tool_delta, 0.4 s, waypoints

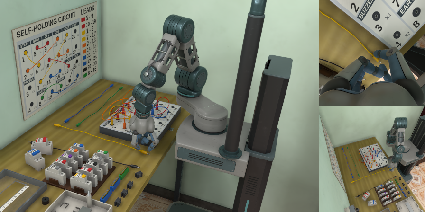R -26 864 1267, -2 99 15, 87 9 -48, 0, tips 0 28 121, 20 0 157, 0 45 157, -20 0 158. Base. Camera 870, 3 47 88, 100 -6 0

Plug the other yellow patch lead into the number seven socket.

R498502522501500500500t500500500i501500500m500501500r500500500 B500500500
